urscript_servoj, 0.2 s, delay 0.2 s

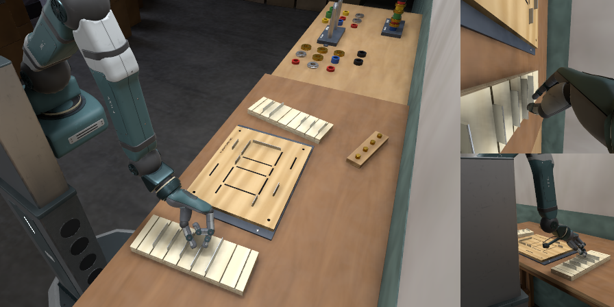R joints 91 43 129 -48 -53, 32 -518 56, -49 -45 -75, 62 -78 6, 4, tips 15 33 124, 16 60 126, 7 43 74. Torso joints 708. Base. Camera -307 -861 769, 60 44 -66, 59 -81 0
servoj([1.5898, 0.7578, 2.2521, -0.8415, -0.9204])
rq_move(245)
set_thumb([0.015, 0.033, 0.124])
set_index([0.016, 0.060, 0.126])
set_middle([0.007, 0.043, 0.074])
set_torso([0.708])
set_base([0.000, 0.000, 0.0000])

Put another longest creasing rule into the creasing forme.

servoj([1.5906, 0.8106, 2.2318, -0.8747, -0.9201])
set_middle([0.007, 0.043, 0.073])
